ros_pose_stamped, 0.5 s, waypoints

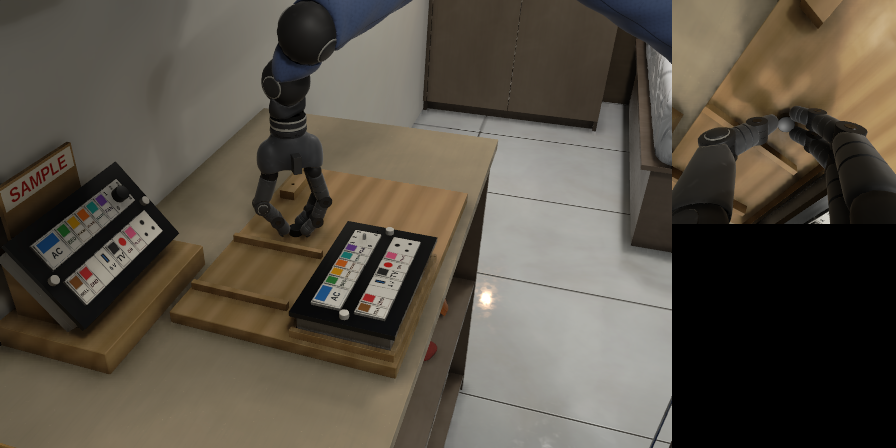R 854 -121 45, 0 0 -100, -87 -48 0, 14, tips 0 -19 176, 15 16 178, -15 18 178. Base. Camera 587 876 697, 16 -83 -54, -98 -18 -1
pose: {position: {x: 0.8545, y: -0.1212, z: 0.0450}, orientation: {x: 0.862, y: -0.508, z: -0.001, w: 0.001}}
gripper: {position: 0.0136}
thumb: {thumb_x: 0.0000, thumb_y: -0.0187, thumb_z: 0.1764}
index: {index_x: 0.0152, index_y: 0.0163, index_z: 0.1776}
middle: {middle_x: -0.0152, middle_y: 0.0183, middle_z: 0.1784}
base: {forward: 0.0000, left: 0.0000, turn_left: 0.000}

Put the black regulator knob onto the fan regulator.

pose: {position: {x: 0.7675, y: -0.0745, z: 0.1170}, orientation: {x: 0.862, y: -0.508, z: -0.001, w: 0.000}}
gripper: {position: 0.0000}
thumb: {thumb_x: 0.0000, thumb_y: -0.0132, thumb_z: 0.1739}
index: {index_x: 0.0152, index_y: 0.0136, index_z: 0.1764}
middle: {middle_x: -0.0152, middle_y: 0.0124, middle_z: 0.1765}
